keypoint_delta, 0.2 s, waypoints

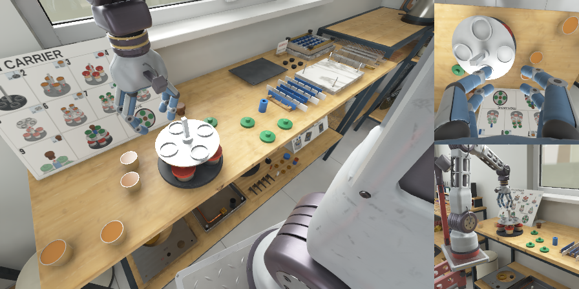R -144 274 331, -3 100 4, -74 0 -67, 49, tips 18 -33 147, 18 33 146, -18 33 146, -18 -33 147. Base. Camera 462, 0 74 67, 100 0 0

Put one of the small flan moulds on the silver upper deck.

R426563498500501492504500500t500500500i500500500m500500500r500500500 B500500500
